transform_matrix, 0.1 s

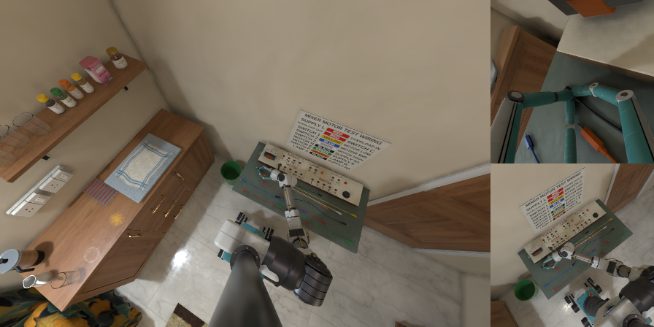R 536 159 773, 17 80 -57, -12 -56 -82, 1, tips 0 -4 195, 8 0 197, -9 1 197. Base. Camera 29 23 1991, 37 20 -91, 46 -89 0
matrix: 0.978 -0.121 0.171 0.536 -0.210 -0.558 0.803 0.159 -0.002 -0.821 -0.571 0.773; gripper: 0.001; thumb: 0.000 -0.004 0.195; index: 0.008 0.000 0.197; middle: -0.009 0.001 0.197
base: 0.000 0.000 0.000

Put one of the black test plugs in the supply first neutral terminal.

matrix: 0.978 -0.121 0.171 0.537 -0.210 -0.558 0.803 0.159 -0.002 -0.821 -0.571 0.777; gripper: 0.015; thumb: 0.000 0.007 0.191; index: -0.016 -0.008 0.187; middle: 0.015 -0.008 0.187
